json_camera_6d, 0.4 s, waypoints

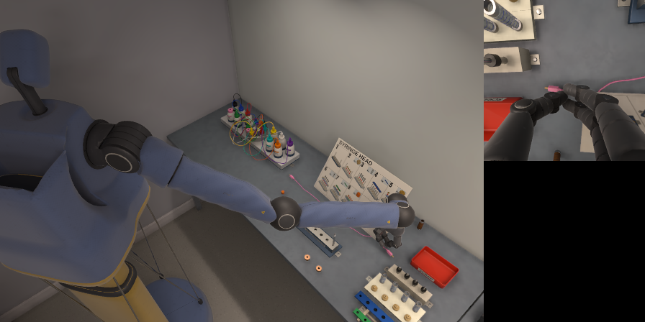R 628 355 1465, 13 74 66, -50 -52 69, 0, tips 0 -5 175, 15 7 177, -15 7 176. Base. Camera 1402, -10 -71 -70
{"arm": {"position": [0.628, 0.355, 1.465], "rotation": [-0.854, 0.423, -0.305, -0.504, -0.523, 0.687], "gripper": 0.000, "thumb": [0.000, -0.005, 0.175], "index": [0.015, 0.007, 0.177], "middle": [-0.015, 0.007, 0.176]}, "base": [0.000, 0.000, 0.000]}

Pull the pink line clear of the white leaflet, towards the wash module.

{"arm": {"position": [0.629, 0.357, 1.469], "rotation": [-0.869, 0.412, -0.275, -0.480, -0.562, 0.674], "gripper": 0.000, "thumb": [0.000, 0.010, 0.166], "index": [0.015, -0.006, 0.171], "middle": [-0.015, -0.005, 0.171]}, "base": [0.000, 0.000, 0.000]}
